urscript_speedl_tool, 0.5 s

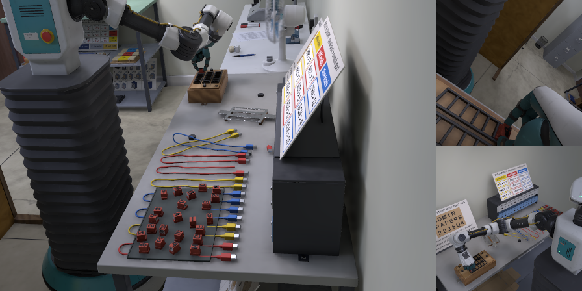R -117 641 1882, 0 100 0, -99 0 15, 7, tips 15 32 124, 15 62 125, 6 45 63, -10 43 56, -22 42 51. Base. Camera 1570, -3 48 88, 100 7 0

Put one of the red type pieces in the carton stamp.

speedl(in_tool([0.000, 0.001, 0.011, 0.00, 0.00, 0.00]), a=5)
rq_move(232)
set_thumb([0.000, -0.020, 0.004])
set_index([-0.002, 0.019, 0.004])
set_middle([0.000, 0.000, 0.000])
set_ring([0.000, 0.000, 0.000])
set_little([0.000, 0.000, 0.000])
set_base([0.000, 0.000, 0.000])
